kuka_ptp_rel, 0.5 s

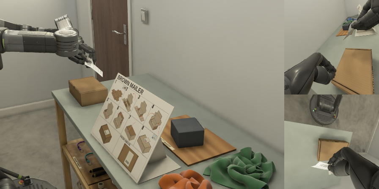R joints 85 27 -84 109 68 -86 -66, 469 -73 1058, 75 -26 -61, -44 49 -75, 0, tips 15 44 124, 22 54 125, 4 49 124, -12 47 122, -27 49 109. L joints 59 40 -64 85 87 -50 -7, 535 106 971, -9 -28 -96, -71 69 -14, 0, tips 14 -40 123, 22 -49 125, 4 -49 125, -13 -51 122, -28 -53 109. Torso joints 378. Base. Camera -1 -1683 1571, 41 83 -39, 90 -45 -1

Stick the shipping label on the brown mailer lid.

R: PTP_REL {A1 -3.63, A2 -5.68, A3 -3.26, A4 -6.75, A5 1.15, A6 5.94, A7 -19.32}
R: SET_middle({middle_x -0.1, middle_y 1.0, middle_z 0.0})
L: GRIP(0.1)
